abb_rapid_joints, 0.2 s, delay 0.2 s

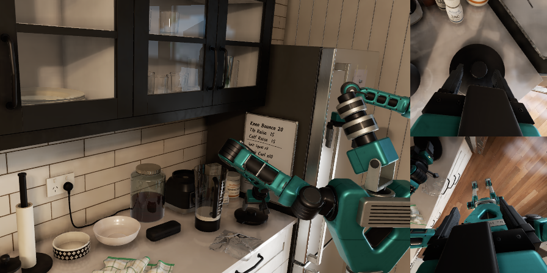R joints 154 8 -101 80 -28 101 -108, 283 21 439, 0 0 -100, 0 -100 0, 94. L joints -53 130 28 118 48 -40 91, 508 284 68, 61 2 -79, 3 -100 0, 68. Torso joints 235. Camera -1004 685 781, 96 -10 -25, -9 -99 6
T_ROB_R: MoveAbsJ [153.8,7.9,-100.6,79.9,-27.7,101.1,-107.7], vmax, fine, tool0;
T_ROB_R: g_MoveTo 94.0;
T_ROB_L: MoveAbsJ [-52.6,130.3,27.5,117.9,47.7,-39.8,90.8], vmax, fine, tool0;
T_ROB_L: g_MoveTo 68.0;
Set_torso [234.8];

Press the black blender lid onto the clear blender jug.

T_ROB_L: MoveAbsJ [-58.7,132.0,29.4,112.9,44.3,-36.6,92.0], vmax, fine, tool0;
